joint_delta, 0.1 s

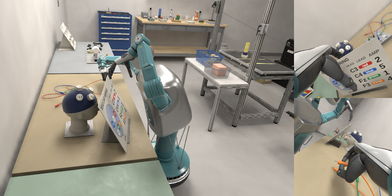R joints 79 90 -45 115 152 -70 -51, 444 -269 85, -19 46 -87, 30 87 40, 2, tips 18 34 106, 18 57 108, 6 45 63. L joints 167 45 -69 108 111 -115 70, 429 194 326, 0 0 -100, -100 0 0, 96, tips 15 12 123, 21 -106 124, 4 -106 125. Torso joints 34. Base. Camera 661 1368 793, -29 -85 -45, -96 28 8

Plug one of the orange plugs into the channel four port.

R498518499511526528405498t501503499i501495497m500500500 B500500500
